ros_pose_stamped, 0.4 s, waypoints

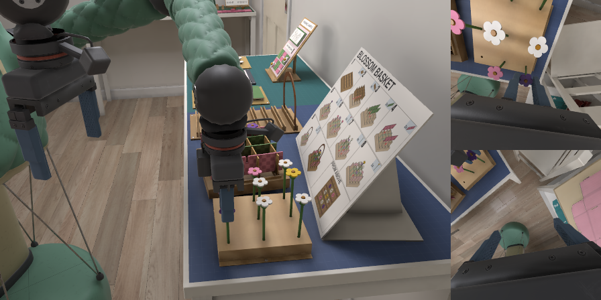R 645 -362 266, 0 0 -100, 0 -100 0, 110. L 836 -246 106, 0 0 -100, 35 -94 0, 26. Camera 985 -756 516, -24 84 -48, 96 26 -3
right_pose: {position: {x: 0.6452, y: -0.3620, z: 0.2664}, orientation: {x: -1.000, y: 0.000, z: 0.001, w: 0.001}}
right_gripper: {position: 0.1100}
left_pose: {position: {x: 0.8364, y: -0.2460, z: 0.1064}, orientation: {x: 0.984, y: 0.178, z: -0.001, w: 0.002}}
left_gripper: {position: 0.0261}

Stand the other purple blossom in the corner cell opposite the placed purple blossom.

right_pose: {position: {x: 0.6454, y: -0.3622, z: 0.2662}, orientation: {x: -1.000, y: 0.000, z: 0.001, w: 0.001}}
left_pose: {position: {x: 0.8366, y: -0.2459, z: 0.1060}, orientation: {x: 0.984, y: 0.178, z: -0.001, w: 0.000}}
left_gripper: {position: 0.0233}
